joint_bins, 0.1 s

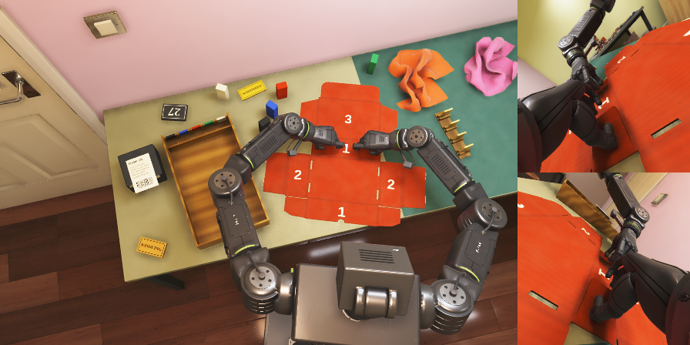R joints 60 32 -73 70 119 -54 -73, 560 -62 12, 1 30 -95, 6 95 30, 22, tips 13 16 90, 13 64 91, 5 37 62, -8 34 56, -18 33 50. L joints 67 29 -84 66 129 -52 -79, 562 43 13, 0 -31 -95, 0 95 -31, 22, tips 13 -15 90, 13 -64 91, 5 -37 62, -8 -34 55, -18 -33 50. Torso joints 637. Base. Camera 0 159 1448, 30 7 -95, 10 -99 -5

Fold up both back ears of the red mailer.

138 133 120 136 124 127 140 73 128 128 128 128 128 128 128 128 128 128 128 128 128 128 128 137 131 123 135 122 125 139 73 128 128 128 128 128 128 128 128 128 128 128 128 128 128 128 128 128 128 128
